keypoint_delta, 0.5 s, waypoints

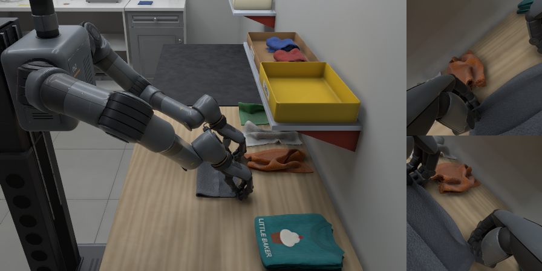R 108 767 932, -4 100 -1, 98 4 17, 0, tips 18 52 117, 24 57 123, 6 61 124, -13 56 121. L 111 766 1126, -3 100 0, -100 -3 0, 0, tips 18 -43 120, 25 -59 124, 6 -59 123, -13 -56 121. Base. Camera 782, 0 51 86, 100 0 0

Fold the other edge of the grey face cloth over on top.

R496505499497500499497500499t503518490i498482492m500489496r500499500 L496504500499501502499501502t504473485i498521492m500510496r500502500 B500500500
